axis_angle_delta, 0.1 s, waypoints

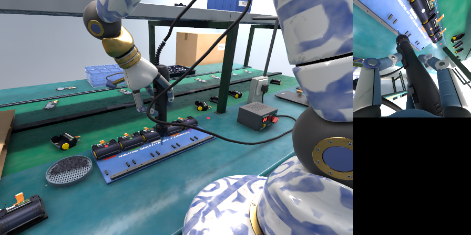R 467 -8 188, -4 -53 -85, 27 -82 50, 37, tips 0 -33 146, 20 11 148, -22 10 149. Base. Camera 41 283 399, 69 -57 -44, -63 -78 3

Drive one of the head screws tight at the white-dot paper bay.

position: 2.6 -0.1 1.1; rotation: -0.24 -0.69 0.69 0.9; gripper: 2.3; thumb: 0.0 0.8 -0.2; index: -1.7 -1.0 -0.8; middle: 1.8 -0.7 -0.8
base: 0.1 0.0 0.0
